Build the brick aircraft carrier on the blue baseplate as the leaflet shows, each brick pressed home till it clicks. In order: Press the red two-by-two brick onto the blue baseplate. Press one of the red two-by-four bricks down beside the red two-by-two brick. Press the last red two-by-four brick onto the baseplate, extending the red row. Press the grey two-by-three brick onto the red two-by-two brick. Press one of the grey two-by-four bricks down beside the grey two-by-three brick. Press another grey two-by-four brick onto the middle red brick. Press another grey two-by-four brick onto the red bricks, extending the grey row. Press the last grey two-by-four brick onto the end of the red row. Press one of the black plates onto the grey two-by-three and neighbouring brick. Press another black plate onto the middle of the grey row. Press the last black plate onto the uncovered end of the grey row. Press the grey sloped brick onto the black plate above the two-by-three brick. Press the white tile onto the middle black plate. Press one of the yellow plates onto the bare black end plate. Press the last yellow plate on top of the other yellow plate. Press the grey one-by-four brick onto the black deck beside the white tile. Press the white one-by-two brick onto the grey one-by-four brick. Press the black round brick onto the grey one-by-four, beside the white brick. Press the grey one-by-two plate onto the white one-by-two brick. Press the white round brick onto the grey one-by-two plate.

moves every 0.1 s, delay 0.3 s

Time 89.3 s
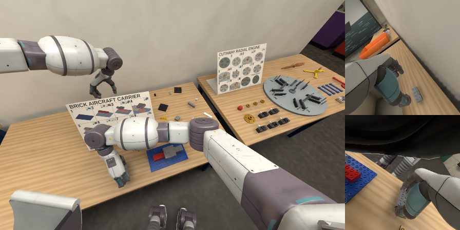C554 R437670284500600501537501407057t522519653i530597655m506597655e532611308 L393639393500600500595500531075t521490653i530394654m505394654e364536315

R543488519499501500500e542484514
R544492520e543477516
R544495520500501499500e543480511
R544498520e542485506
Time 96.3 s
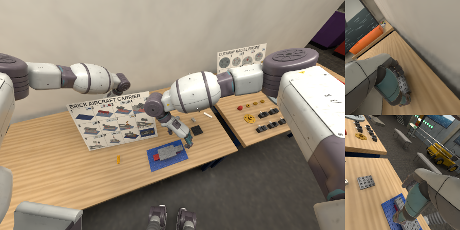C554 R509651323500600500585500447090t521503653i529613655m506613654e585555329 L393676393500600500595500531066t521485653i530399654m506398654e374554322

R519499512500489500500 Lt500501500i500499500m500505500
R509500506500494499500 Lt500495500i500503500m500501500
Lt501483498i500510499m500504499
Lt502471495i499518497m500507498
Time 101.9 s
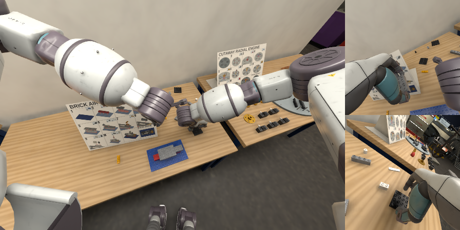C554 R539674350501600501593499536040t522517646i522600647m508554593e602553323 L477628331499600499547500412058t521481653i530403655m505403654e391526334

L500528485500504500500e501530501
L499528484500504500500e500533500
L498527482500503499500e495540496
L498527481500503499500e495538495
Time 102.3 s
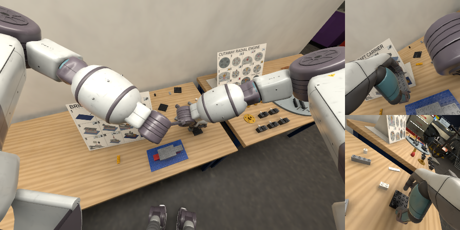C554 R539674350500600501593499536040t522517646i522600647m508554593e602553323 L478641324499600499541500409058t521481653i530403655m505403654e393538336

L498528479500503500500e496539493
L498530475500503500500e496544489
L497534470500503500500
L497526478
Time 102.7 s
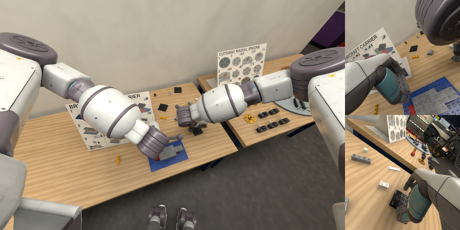C554 R539674349501600501593499536040t522517646i522600647m508554593e602553322 L477653316500600499536500407058t521481653i530403655m505403654e392554334

L499510491
hold
hold
hold
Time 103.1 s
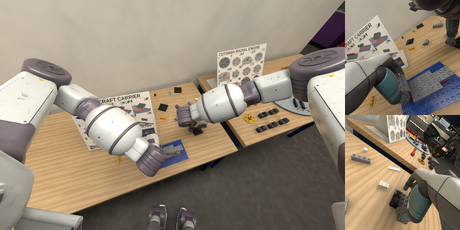C554 R539674350501600501593499536040t522517646i522600647m508554593e602553323 L476663308500600500534500406058t521481653i530403655m505403654e393567331

hold
L498509488e494521491
L497517478500501500500e489540481
L497515481e491532484
hold
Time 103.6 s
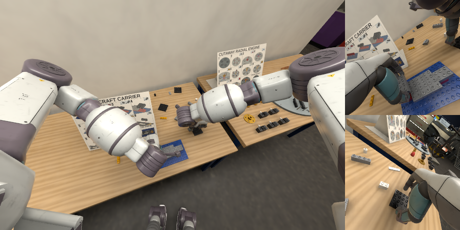C554 R539674350501600501593499536040t522517646i522600647m508554593e602553323 L476663308500600500534500406058t521481653i530403655m505403654e392570330

Lt501470494i501521496
hold
hold
hold
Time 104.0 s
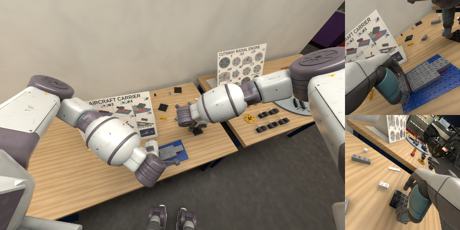C554 R539674350501600501593499536040t522517646i522600647m508554593e602553323 L476668302500600500533500406058t521481653i529403655m505403655e390577326

L502501500500499499500
L505503499
L505503499
L502503501
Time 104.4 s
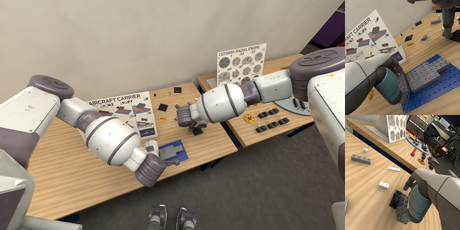C554 R539674350501600501593499536040t522517646i522600647m508554593e602553323 L476668301500600499533500406058t520481653i531403655m506403655e389578326

L500503501
L499503500
L499507499
L499512499e497511494
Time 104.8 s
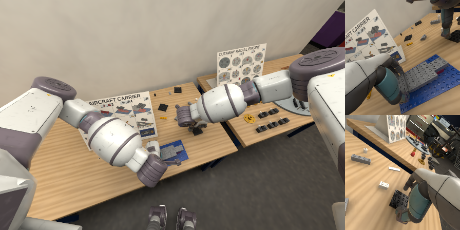C554 R539674350501600501593499536040t522517646i522600647m508554593e602553323 L477669301501600499534499406058t520481653i531403655m506403655e390579326

L499511499e496512493
Lt503470494i499520497e498508496
hold
L499509499
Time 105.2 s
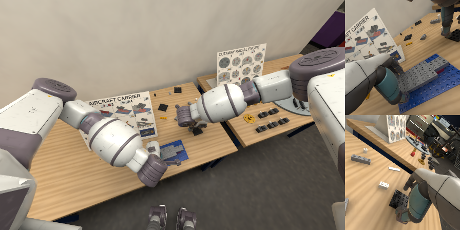C554 R539674350500600501593499536040t522517646i522600647m508554593e602553323 L477670302501600500534500406057t520481653i531403654m506403654e389581324

Lt502477497i499515498m500508499
L499505499t501492500i500505500m500503500
L499502500t500501500i501500500m500500501
L500500500m500499500
L500499501t500501500i500499500
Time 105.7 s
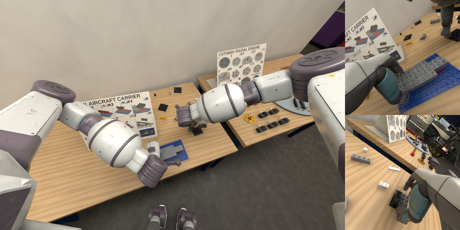C554 R539674349500600501593499536040t522517646i522600647m508554593e602553323 L477670301501600500534500406058t521481653i530403654m506402654e389581324

Lm500499499
R500501500 L500497502t500502500i500497500m500497500
R500505500 L501490509t500503500i500495500m500496500
R500510501 L502481519t500504500i500497500m500497500e496480505
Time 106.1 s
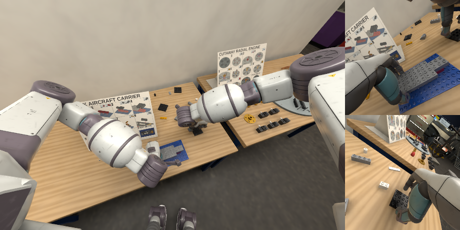C554 R539673349501600501593499536040t522517646i522600647m508554593e602553322 L477670301501600499534499406062t521483653i531401655m506401655e389581324

R500512501500499500500 L502470527m500499500e492469507
R500512500 L501462532t500501500m500501500e488464505
R499508499 L499465530m500501500e486466502
R499504499t501501497i501498497 L497471526t501499500i499500500e487471500
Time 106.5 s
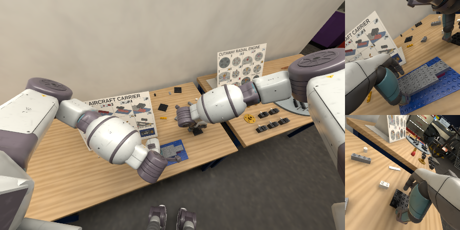C554 R539676350501600501593499536040t522517646i522600647m508554593e601555323 L478664307501600500534500406069t520487653i531397655m506397654e387574326

R500505499500500500500t502504492i502495492 L496475525500501500500
R500505500t502504492i502496492 L496476525
R500504501t501504492i501496492 L494476523
Rt500501502i500499502 L492477521e486477494
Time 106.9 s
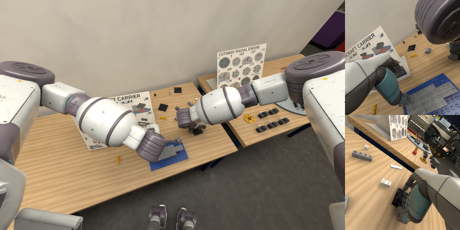C554 R539679350500600501593500537038t522518644i522598645m508554593e601556323 L477650319501600499533499406069t521487653i530397655m506398654e381561326

Rt499502504i499497503m500500497 L491478519e486477493
Rm500499496 L491478518500501500500e486479491
Ri500497501 L490479517e483481489
Rt500503498i501496498m500500496 L489481516e484484489
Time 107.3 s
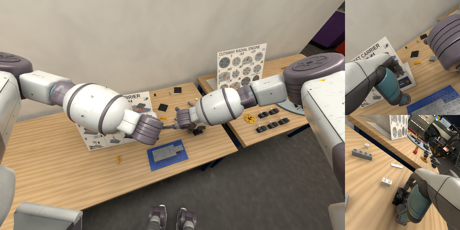C554 R539680350500600501593499537033t524521638i523595639m508554593e601556323 L474640328501600499533499406069t521487653i530397655m506398654e374551323

L493488510
Rm500501497
hold
hold
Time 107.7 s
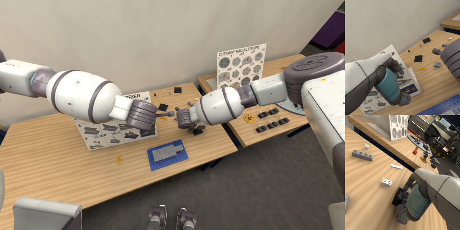C554 R539679350500600501593499537032t523522640i523595641m508554588e601556323 L470631336501600499532499405069t521487653i530397655m506398654e368544319

R500501499 L495493504
R500500499 L489486509501501501500
R500499499 L487482511
R500496500 L487483511
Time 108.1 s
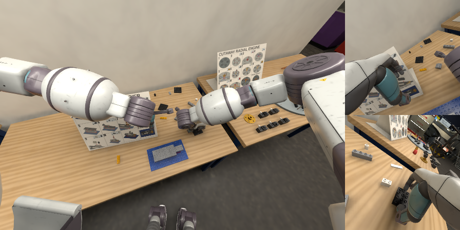C554 R539679350500600501593499537032t523522639i524595640m508554586e601556323 L470631336500600499532499405069t521487653i530397655m506398654e367543318

R499489500500503500500 L487483511e484486485
R498482498500506500500t500504499i500496499m500500498 L486482512500501500500e483485483
R495480494500511500500 L479478513e477484476
R492482489499515500500t500506499i500495499m500500497 L472474513499501500500
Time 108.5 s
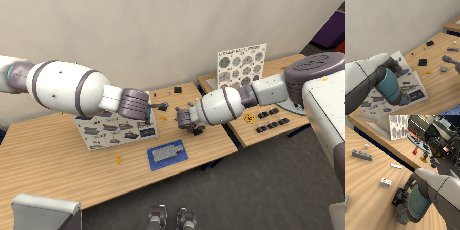C554 R539678350500600501593499536032t523522639i524594640m508554586e601555322 L464623340500600500531500405069t521487653i530397655m506398654e360538312

R489483488500518500500t501507499i501494499m500501497 L468472511
R487485487500519499500i501493498m500501497 L466473510500501499500
R486490484499519499500t501508498m500501497 L465476510
R486491485499518500500 L465477513500501500500
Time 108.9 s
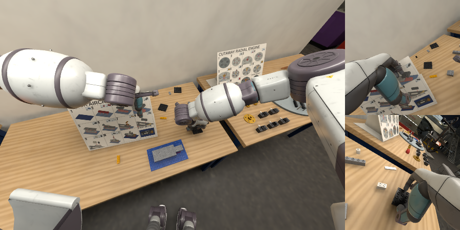C554 R536670347500600501598500519032t523522639i523594640m508554583e601554323 L455613346500600499529500404069t521487653i530397655m506398654e349532299

R486492485499518500500m500500498 L466479517500502500500e481496464
R485494484500518500500 L467481521
R485495483500518500500e489502504 L467483526501501500500
R485495484499518500500e486493507 L468486528
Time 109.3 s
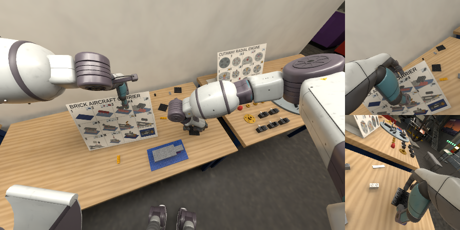C554 R531665340500600501600500491033t524522639i524594640m508556580e598558324 L440603351500600499528499404069t521487653i530397655m506398654e339531282

R484495485499518500500e489497505 L471488527501501500500
R485498484499519500500e494507501 L476493524500502500500
R485498483499519500500 L483497519
R485498483500518500500 L489500514
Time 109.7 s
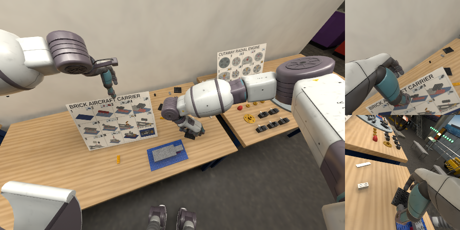C554 R524662333501600501594500465033t524522639i524594640m508555579e593559325 L426596362501600500526499403069t521487653i530397655m506398654e335531273

R485499483500518501500 L495501507
R486500484499518501500
R486500485499518501500 L500500500
R486501484500518500500
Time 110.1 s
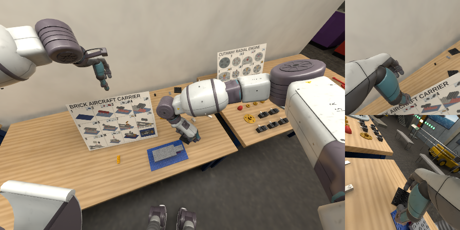C554 R518662325501600501580500441033t524522639i524594640m508555579e592564325 L419595369501600499524499403069t521487653i530397655m506398654e334532271

R487501485500518500500
R487502486499518501500
R489503488499519501500
R491504490500518501500
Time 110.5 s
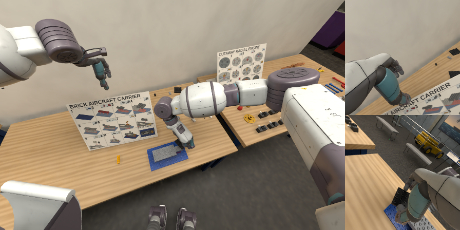C554 R512661319501600501561500421033t524522639i524594640m508555579e592569323 L419595370501600500524500403069t521487653i530397655m506398654e334532271

R494508493500513500500
R497510497500508500500
R499508499
hold
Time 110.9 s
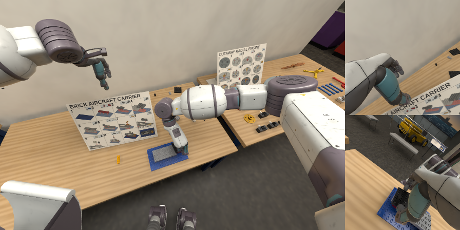C554 R507663314501600501538500408033t524522639i524594640m508555579e595573321 L419595370501600500524500403069t521487653i530397655m506398654e334532271

hold
hold
R499501500502500497500
R498503500503501493500
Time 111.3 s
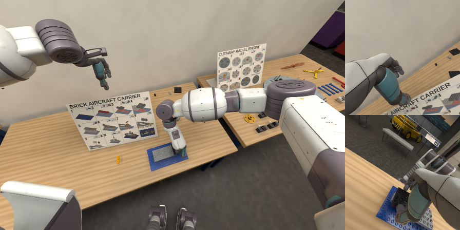C554 R507666313501600501534500406033t524522639i524594640m508555579e595575320 L419595370501600500524500403069t521487653i530397655m506398654e334532271

R498503500502501494500
R499503500
R500503500
R501503500
